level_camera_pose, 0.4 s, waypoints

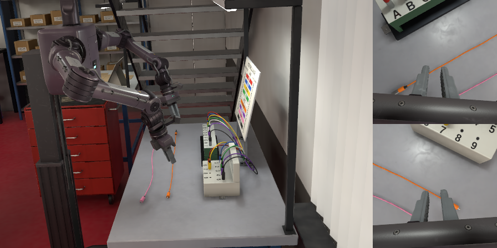R -92 646 1491, 29 94 17, 51 0 -86, 19. L -84 631 2019, 28 94 -19, -57 0 -82, 19. Base. Camera 1630, -2 32 95, 100 5 0
R477661623529594517551500414019 L479658755528594481443500418019 B500500500

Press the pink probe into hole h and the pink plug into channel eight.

R467663619505600506578500437019 L468661760504600494414501448019
